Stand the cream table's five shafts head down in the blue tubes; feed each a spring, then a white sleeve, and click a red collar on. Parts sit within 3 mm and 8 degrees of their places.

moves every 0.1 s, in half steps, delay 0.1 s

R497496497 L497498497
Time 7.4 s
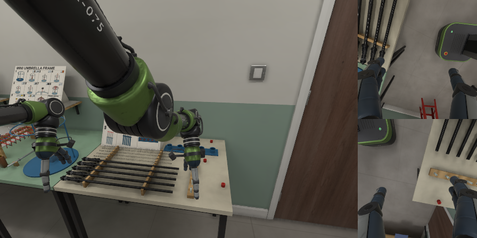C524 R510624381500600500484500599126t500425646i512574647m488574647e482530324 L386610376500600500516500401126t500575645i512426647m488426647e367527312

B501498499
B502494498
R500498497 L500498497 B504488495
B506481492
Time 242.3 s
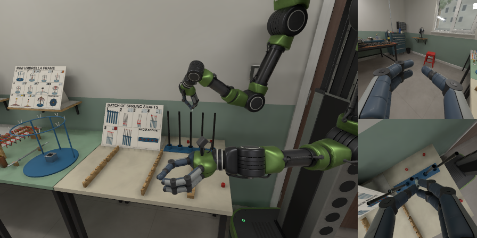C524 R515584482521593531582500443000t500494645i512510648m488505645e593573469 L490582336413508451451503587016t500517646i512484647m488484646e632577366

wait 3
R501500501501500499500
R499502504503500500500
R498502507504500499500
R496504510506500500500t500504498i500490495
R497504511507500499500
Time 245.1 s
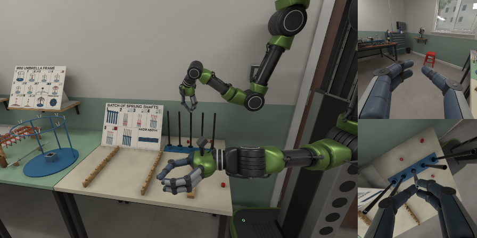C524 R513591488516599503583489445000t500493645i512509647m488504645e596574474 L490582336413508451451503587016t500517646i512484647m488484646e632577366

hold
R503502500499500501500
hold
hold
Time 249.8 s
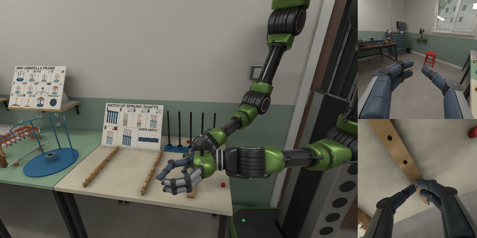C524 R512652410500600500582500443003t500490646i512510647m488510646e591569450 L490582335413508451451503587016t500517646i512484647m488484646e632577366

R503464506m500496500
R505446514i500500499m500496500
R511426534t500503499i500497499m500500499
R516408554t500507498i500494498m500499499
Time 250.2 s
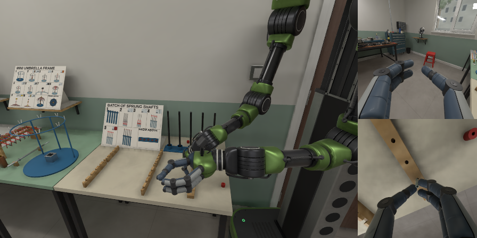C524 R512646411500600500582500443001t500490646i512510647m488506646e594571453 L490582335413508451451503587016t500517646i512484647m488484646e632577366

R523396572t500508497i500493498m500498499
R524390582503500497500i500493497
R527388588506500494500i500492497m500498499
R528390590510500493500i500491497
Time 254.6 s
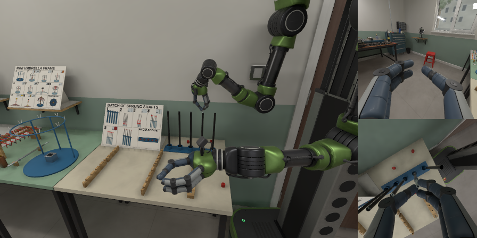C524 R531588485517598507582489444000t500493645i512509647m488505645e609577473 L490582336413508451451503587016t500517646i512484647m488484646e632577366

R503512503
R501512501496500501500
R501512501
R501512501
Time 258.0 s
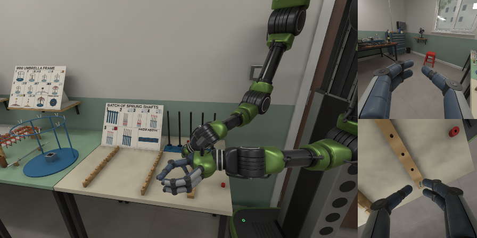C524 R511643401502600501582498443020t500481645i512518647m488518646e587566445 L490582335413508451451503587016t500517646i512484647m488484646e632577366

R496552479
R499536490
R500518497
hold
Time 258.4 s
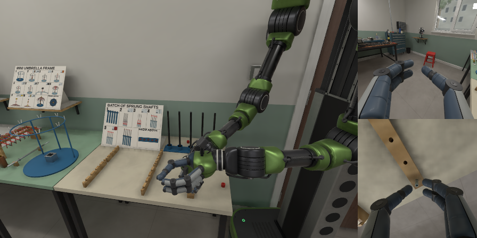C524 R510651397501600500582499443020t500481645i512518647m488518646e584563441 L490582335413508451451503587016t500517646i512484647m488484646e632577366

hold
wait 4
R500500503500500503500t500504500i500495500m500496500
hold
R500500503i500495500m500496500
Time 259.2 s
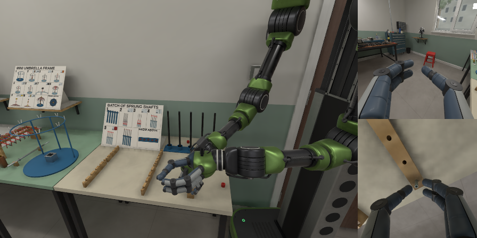C524 R510652397500600500582499443017t500483645i512517647m488516646e584563441 L490582335413508451451503587016t500517646i512484647m488484646e632577366

Rt500504500i500495500m500495500
Rt500504500i500495500
R500496503t500504500i500495500m500496500
R501490501t500504500i500495500m500495500
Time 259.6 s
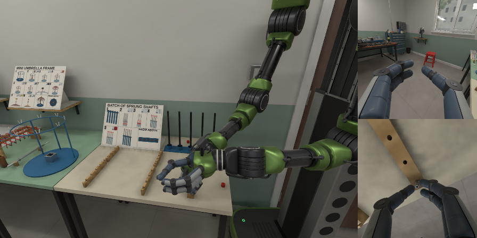C524 R510652397500600500582500443007t500488645i512511647m488511646e584563441 L490582335413508451451503587016t500517646i512484647m488484646e632577366

R503480503t500504500i500495500
R504464507t500499500i500499500m500495500
R508448514t500501500i500498499m500499500
R519430534t500504498i500495498m500498499
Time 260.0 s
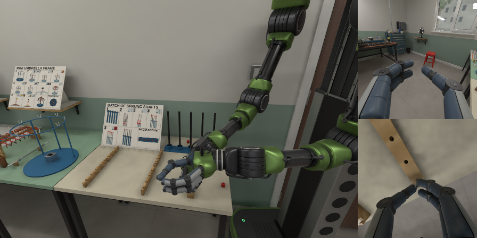C524 R510648398500600500582500443002t500489645i512509647m488507647e586565443 L490582335413508451451503587016t500517646i512484647m488484646e632577366

R529414556t500507497i500494497m500497498
R540404576
R545398587503502500500i500493497
R550398591506502497500t500504499
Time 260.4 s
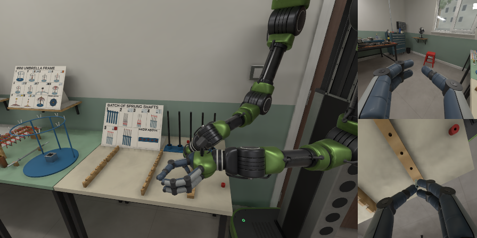C524 R514635406499600500582500443000t500492644i512508647m488504645e596572453 L490582335413508451451503587016t500517646i512484647m488484646e632577366

R550400594507500496500
R552404594511500492500
R552406597514500489500
R555408597519500488500
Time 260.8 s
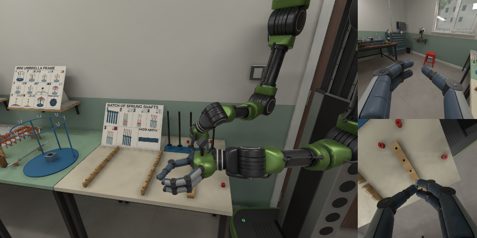C524 R522619421502600504582501443000t500492645i512508647m488504645e605575462 L490582335413508451451503587016t500517646i512484647m488484646e632577366

R555410600520500486500
R558410600520500486500
R557412598521500485500
R558412600521500485500
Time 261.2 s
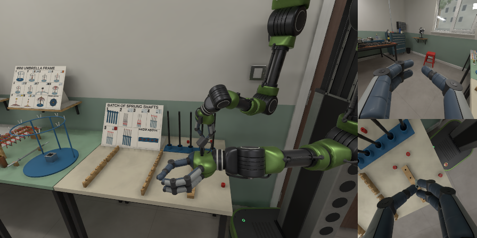C524 R531604438508599514582501443000t500492645i512508647m488504645e609576466 L490582335413508451451503587016t500517646i512484647m488484646e632577366

R555414600521500485500
R555422600520502486500
R552432600519502488500
R550448600514502489500
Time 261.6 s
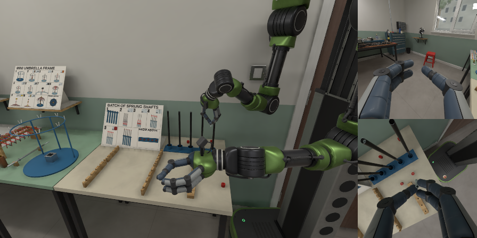C524 R540590454516596524582501443000t500492645i512508647m488504645e613577469 L490582335413508451451503587016t500517646i512484647m488484646e632577366

R545462598513500490500
R540478592
R534490581
R525500563504500499500
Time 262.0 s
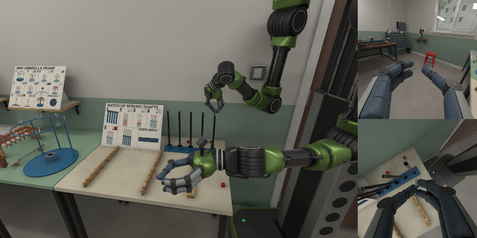C524 R547584470520593529582500443000t500492645i512508647m488504645e619577473 L490582336413508451451503587016t500517646i512484647m488484646e632577366

R518504541
R510502524
hold
hold
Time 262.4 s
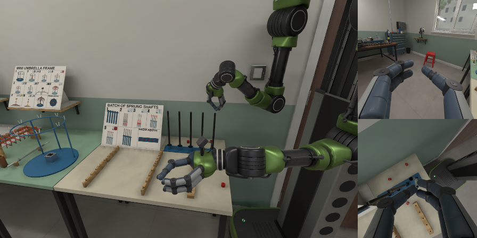C524 R550585477521593531582500443000t500492645i512508647m488504645e622577474 L490582336413508451451503587016t500517646i512484647m488484646e632577366

hold
R503500500
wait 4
R500500503
R497502506
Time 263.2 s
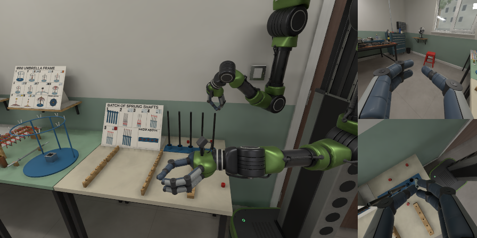C524 R550585477521593531582501443000t500492645i512508647m488504645e622577474 L490582336413508451451503587016t500517646i512484647m488484646e632577366

R496502507
R494502508
R493502510
R493504510
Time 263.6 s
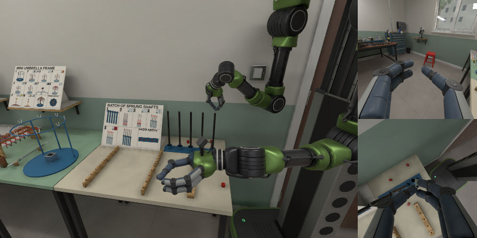C524 R548585478521593531582501443000t500492645i512508647m488504645e622577474 L490582336413508451451503587016t500517646i512484647m488484646e632577366

R494504508
R496506504
R499506501
R499506499499500501500
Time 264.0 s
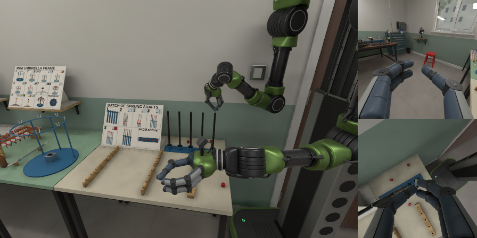C524 R547586479521593531582501443000t500492645i512508647m488504645e622577474 L490582336413508451451503587016t500517646i512484647m488484646e632577366

R501506501490500504500
R503504503480500508500
R507504510472500511500
R508502514464500512500
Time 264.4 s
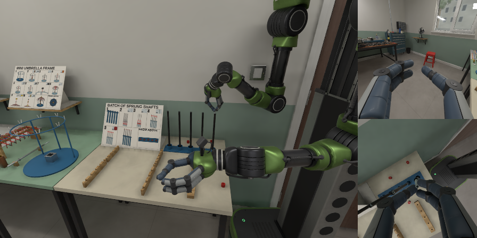C524 R547587479518596523582498443000t500492645i512508647m488504645e624577474 L490582335413508451451503587016t500517646i512484647m488484646e632577366

R508502517463500514500
R507502516464500515500
R505506511472500511500
R504508507480500508500
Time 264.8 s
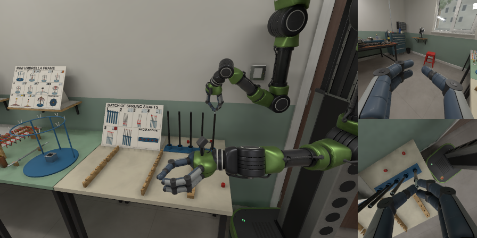C524 R548588481511599503582493444000t500492645i512508647m488504645e630577474 L490582336413508451451503587016t500517646i512484647m488484646e632577366

R504510504
R504512501494500503500
R504514501
R504514501499500501500
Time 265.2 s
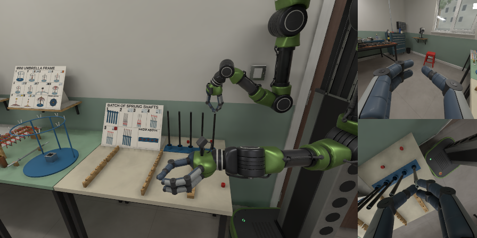C524 R548590482509600498583492444000t500492645i512508647m488504645e632577474 L490582336413508451451503587016t500517646i512484647m488484646e632577366

R503512500499500501500
R503510500
hold
hold
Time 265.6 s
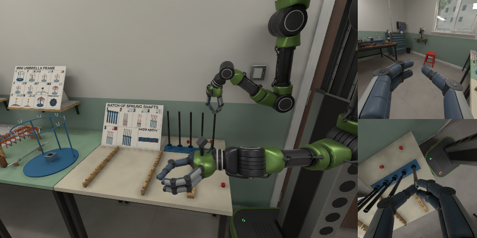C524 R548592482508600497583492444000t500492645i512508647m488504645e634577474 L490582336413508451451503587016t500517646i512484647m488484646e632577366

hold
hold
Rt500502500i500496499
Rt500500499i500499500
Rt500498500i500501500m500502500
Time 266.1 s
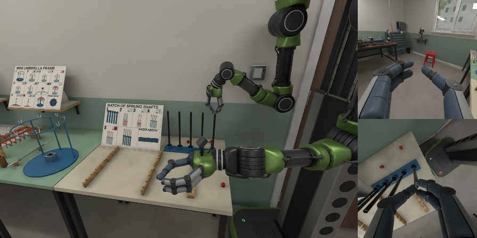C524 R548592482508600497583492444000t500491645i512509647m488504645e634576474 L490582336413508451451503587016t500517646i512484647m488484646e632577366

Rt500497499i500503499m500503500
Rt500496500i500504499m500505500
Rt500492500i500509499m500510501
Rt500485501i500515500m500518502
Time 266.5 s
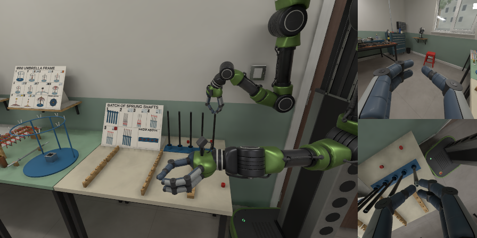C524 R548592482508600497583492444007t500487645i512513646m488508645e634576474 L490582336413508451451503587016t500517646i512484647m488484646e632577366

hold
Rm500512501
hold
Ri500501500
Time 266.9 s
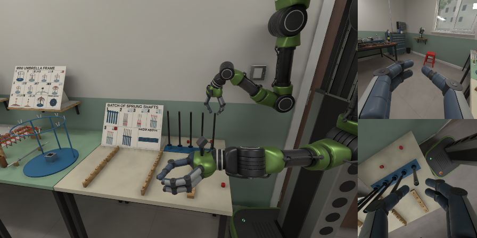C524 R548592482508600497583492444034t500474645i512525647m488524647e634576474 L490582336413508451451503587016t500517646i512484647m488484646e632577366

hold
R503494500
R503488500
R501478501
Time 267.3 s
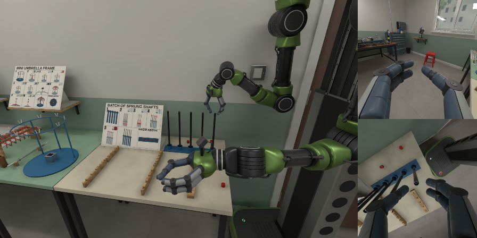C524 R548592482508600497583492444035t500474645i512526647m488525647e634577474 L490582336413508451451503587016t500517646i512484647m488484646e632577366

R501468501
R497472489
R488488467501504501500
R478522443503506503500
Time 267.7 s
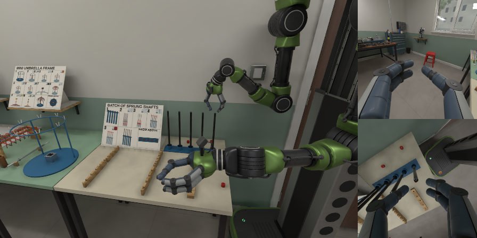C524 R547588480508600497582492444035t500474645i512526647m488525647e630577474 L490582336413508451451503587016t500517646i512484647m488484646e632577366

R473562429503508503500
R471594422503506506500
R471614425503508506500
R473624432501508507500
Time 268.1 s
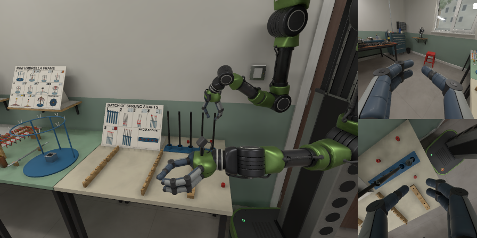C524 R542600468506600499580495440035t500474645i512526647m488525647e631577476 L490582336413508451451503587016t500517646i512484647m488484646e632577366

R471630442501508507500
R474634456501506507500
R476638473501504507500
R479642490500504506500
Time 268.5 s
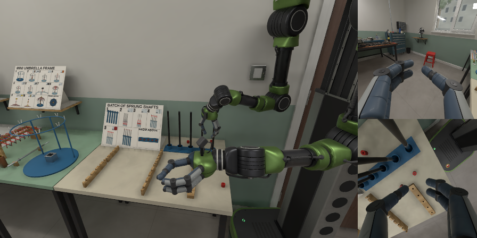C524 R537622460503600501578498437035t500474645i512526647m488525647e630577477 L490582336413508451451503587016t500517646i512484647m488484646e632577366

R482644501
R486638505497502506500
R490626507
R496602507
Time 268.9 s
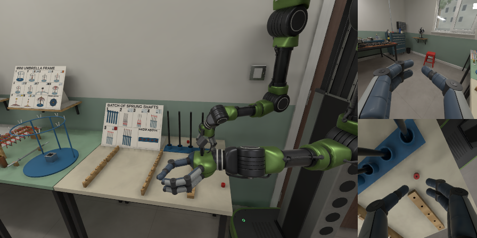C524 R534645460501600500577499436035t500474645i512526647m488525647e628577476 L490582336413508451451503587016t500517646i512484647m488484646e632577366

R499570504
R501540501
hold
hold
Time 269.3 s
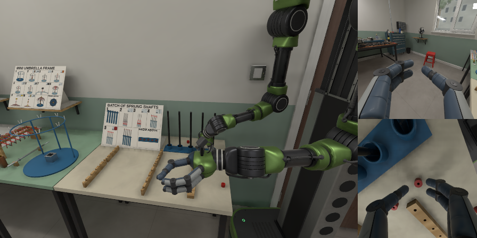C524 R534654461500600500577500436035t500474645i512526647m488525647e627577476 L490582336413508451451503587016t500517646i512484647m488484646e632577366

hold
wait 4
R501510501t500505500i500495500m500495500
R503520503
R503526503t500505500i500495500m500495500
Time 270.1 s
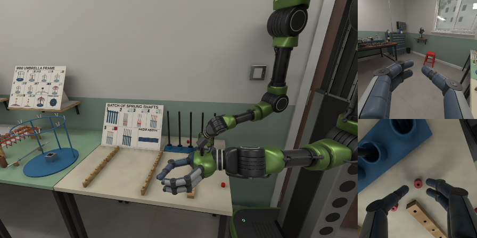C524 R534655461500600500577500436031t500476645i512524647m488524647e627577476 L490582336413508451451503587016t500517646i512484647m488484646e632577366

R501522501t500505500i500495500m500495500
R501514501t500505500i500495500m500495500
Rt500505500i500495500m500495500
Rt500505500i500495500m500495500
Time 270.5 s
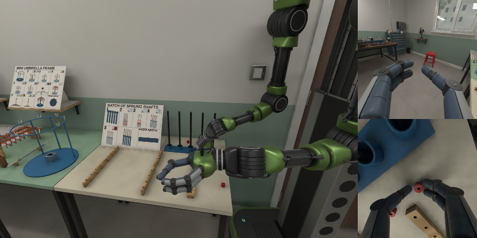C524 R534659461500600500577500436019t500482645i512518647m488518647e626577475 L490582336413508451451503587016t500517646i512484647m488484646e632577366

Rt500505500i500495500m500495500
Rt500505500i500495500m500495500
R501498499t500501500i500499500m500499500
R501492499t500505497i500496498m500496498
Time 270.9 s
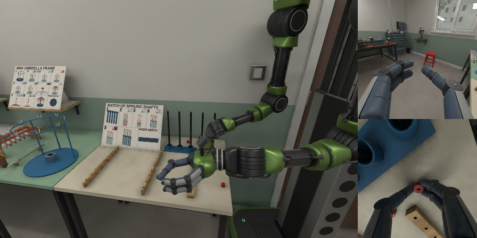C524 R534659461500600500577500436012t500485646i512514647m488514647e626577475 L490582336413508451451503587016t500517646i512484647m488484646e632577366

R501480499t500510495i500493496m500493496
R503456500501500499500t500513494i500490496m500490496
R503428500
R506398500504500499500
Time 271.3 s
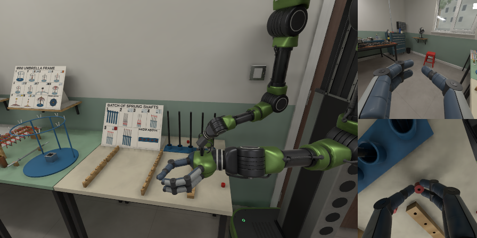C524 R534653461500600500577500436009t500487644i512513646m488514646e627577476 L490582336413508451451503587016t500517646i512484647m488484646e632577366

R508374500506500497500t500510496
R510360502507502496500m500490496
R513356504509502492500
R515354510509502492500
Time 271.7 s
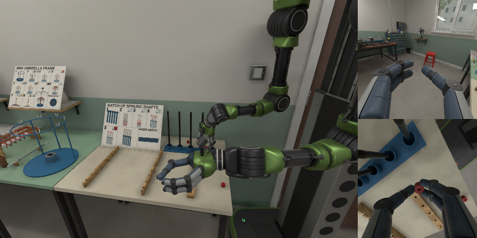C524 R535632461502600504577501436009t500487644i512513646m488513646e629577477 L490582336413508451451503587016t500517646i512484647m488484646e632577366

R517354517510500490500
R519356526510500490500
R521358533511500489500
R523360541511500489500
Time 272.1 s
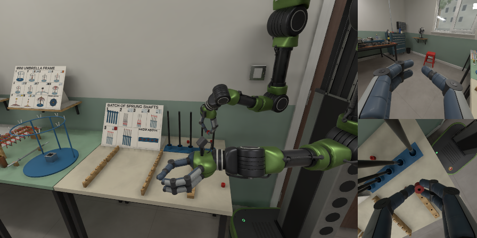C524 R538608465507599509576501436008t500487644i512512646m488513646e626577475 L490582336413508451451503587016t500517646i512484647m488484646e632577366

R528368548511498489500
R536396560510498490500
R542432566509500492500
R536466557
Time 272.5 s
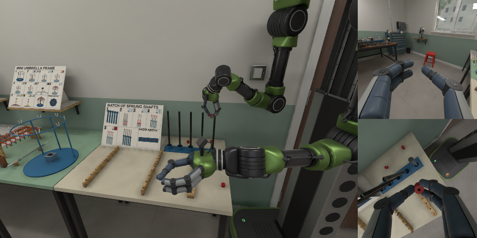C524 R543590474511598514577500436008t500487644i512512646m488513646e623577474 L490582335413508451451503587016t500517646i512484647m488484646e632577366

R526490539504500496500
R515498521
hold
R503500503
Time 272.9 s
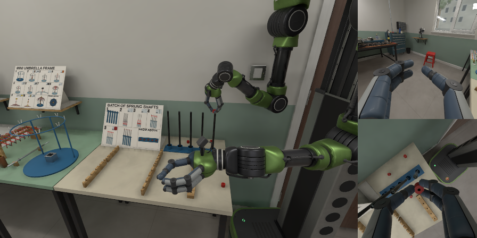C524 R546589479513598516577500436008t500487644i512512646m488513646e625577475 L490582336413508451451503587016t500517646i512484647m488484646e632577366

hold
hold
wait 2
R501500501503500497500
R503504506509500494500
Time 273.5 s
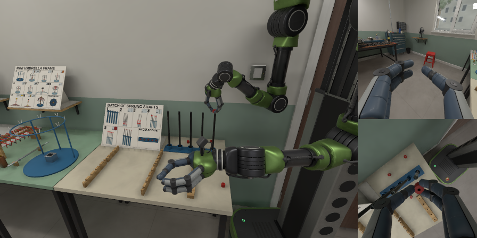C524 R546589479514598516577500436008t500487644i512512646m488513646e625577475 L490582336413508451451503587016t500517646i512484647m488484646e632577366

R503506509511500492500
R504508510514500489500
R504508510514500489500
R504508510517500489500
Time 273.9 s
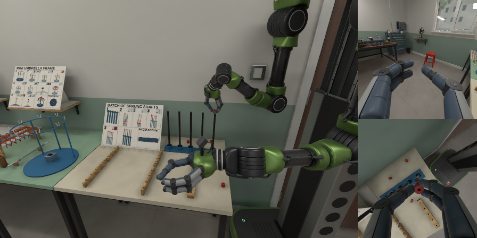C524 R547590480519595523577500436008t500487644i512512646m488513646e624577474 L490582336413508451451503587016t500517646i512484647m488484646e632577366

R504508510516500490500
R504506510
R507506510
R508504511
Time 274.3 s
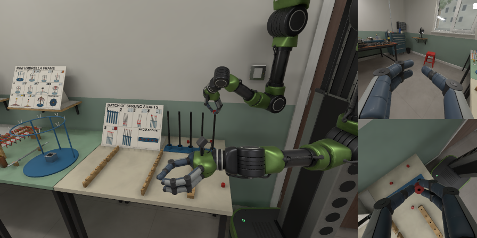C524 R547591482523593530577501436008t500487644i512512646m488513646e623577474 L490582336413508451451503587016t500517646i512484647m488484646e632577366

R510504510499500501500
R508502509489500508500
R508500509480500517500
R508498509473500524500
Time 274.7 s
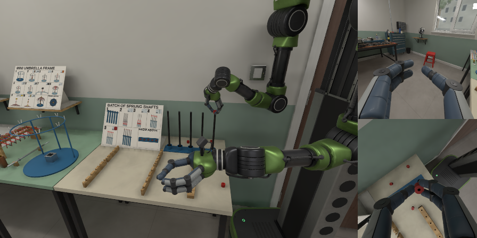C524 R548592484520595525577501436008t500487644i512512646m488513646e627577475 L490582336413508451451503587016t500517646i512484647m488484646e632577366

R510500507468500528500
R508500506467500529500
R507502504467500526500
R506502503474500522500
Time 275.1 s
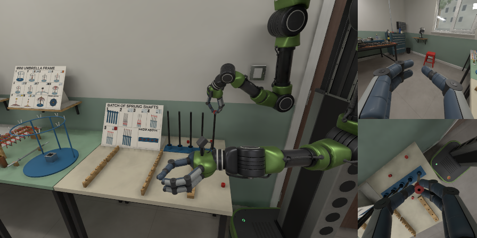C524 R549592484505600508577501436008t500487644i512512646m488513646e636576475 L490582336413508451451503587016t500517646i512484647m488484646e632577366

R503504500480500517500
R501506499
R499508499494500506500
hold
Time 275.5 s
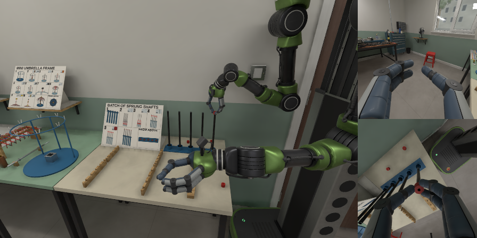C524 R549593484498600499577501436008t500487644i512512646m488513646e641575474 L490582336413508451451503587016t500517646i512484647m488484646e632577366

hold
hold
R503500500
Rt500511495i500492496m500488495
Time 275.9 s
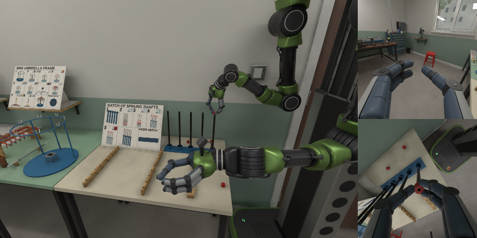C524 R549594484497600499577501436008t500487644i512512646m488513646e642575474 L490582336413508451451503587016t500517646i512484647m488484646e632577366

R503502500t500521490i500484493m500481492
R503508500t500529483i500477488m500474487
R503512500
R503518500m500473486
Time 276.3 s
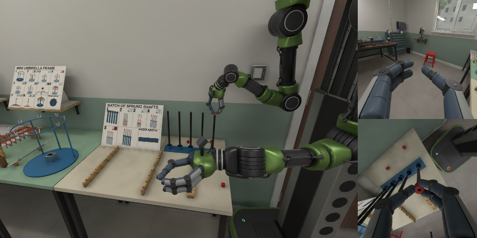C524 R549595484497600499577501436006t500489643i512511645m488513646e642575474 L490582336413508451451503587016t500517646i512484647m488484646e632577366

R503522500
R503526500
R501526501
R501522501t500528483m500475488
